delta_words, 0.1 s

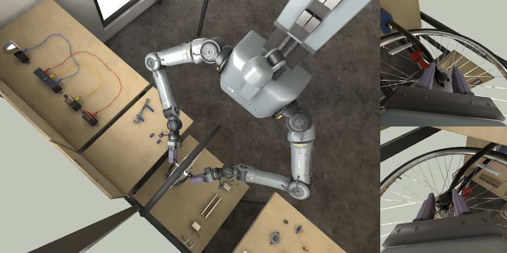R 52 1357 189, -1 47 -88, 37 82 43, 42. L 180 1361 75, -85 49 -20, -38 -82 -43, 42. Base. Camera 1458, 11 95 28, 99 -11 0

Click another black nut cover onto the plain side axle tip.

R left 7 up 2 away 9 tipaway 0 L right 6 up 3 near 1 tipaway 1 cw 1 B500500500
